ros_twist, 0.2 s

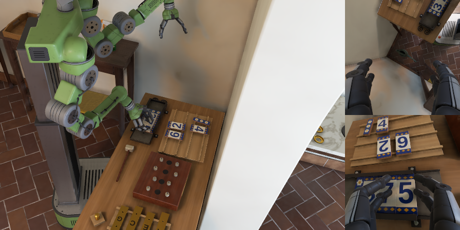R 381 -18 852, 61 -14 -78, -37 -92 -12, 48, tips 18 -32 146, 18 32 147, -18 33 147, -18 -32 147. L 547 426 1162, 19 -17 -97, -98 -9 -18, 126, tips 18 74 147, 18 -74 147, -18 -74 147, -18 74 147. Base. Camera 268 -1269 2209, 14 69 -71, 99 -11 8

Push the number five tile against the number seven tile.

right_twist: {linear: {x: 0.007, y: -0.001, z: 0.022}, angular: {x: 0.00, y: 0.00, z: 0.00}}
right_gripper: {position: 0.048}
right_thumb: {thumb_x: 0.000, thumb_y: 0.000, thumb_z: 0.000}
right_index: {index_x: 0.000, index_y: 0.000, index_z: 0.000}
right_middle: {middle_x: 0.000, middle_y: -0.005, middle_z: 0.001}
right_ring: {ring_x: 0.000, ring_y: 0.000, ring_z: 0.000}
left_twist: {linear: {x: 0.000, y: 0.000, z: 0.000}, angular: {x: 0.00, y: 0.00, z: 0.00}}
left_gripper: {position: 0.126}
left_thumb: {thumb_x: 0.000, thumb_y: 0.000, thumb_z: 0.000}
left_index: {index_x: 0.000, index_y: 0.000, index_z: 0.000}
left_middle: {middle_x: 0.000, middle_y: 0.000, middle_z: 0.000}
left_ring: {ring_x: 0.000, ring_y: 0.000, ring_z: 0.000}
cmd_vel: {linear: {x: 0.000, y: 0.000}, angular: {z: 0.00}}
